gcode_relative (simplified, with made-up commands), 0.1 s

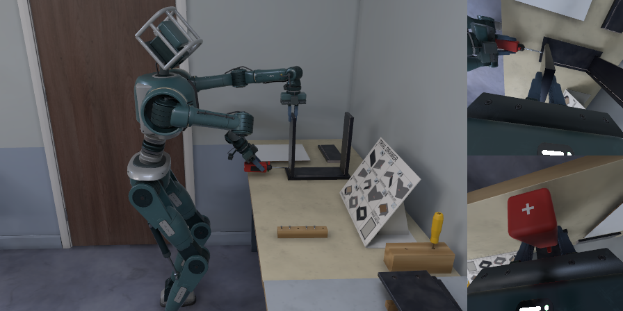R 446 108 50, 66 0 -75, 2 100 1, 42. L 586 112 286, 1 -2 -100, 100 -1 1, 15. Base. Camera 258 -1728 829, 3 93 -36, 100 -3 -1

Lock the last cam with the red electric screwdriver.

T1 G91 G1 X0.8 Y-0.6 Z0.0 A0.0 B0.0 C0.0 S32.0
T2 G91 G1 X0.0 Y0.0 Z0.0 A0.0 B0.0 C0.0 S0.3
